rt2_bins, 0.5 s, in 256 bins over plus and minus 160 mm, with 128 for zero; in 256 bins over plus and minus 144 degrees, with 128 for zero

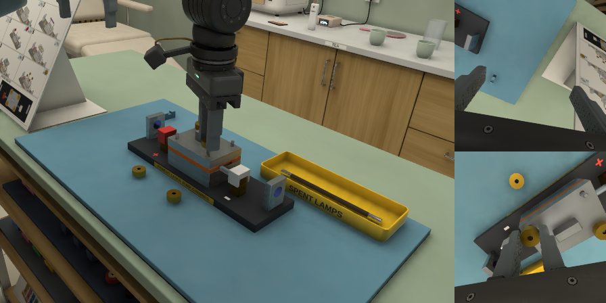R 552 -260 965, 0 0 -100, 61 79 0, 23. L 626 70 1098, 0 0 -100, 0 100 0, 110. Camera 50 -554 1258, 78 40 -48, 49 -87 7

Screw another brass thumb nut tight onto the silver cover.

0 128 128 123 128 128 128 224 128 128 128 128 128 128 0
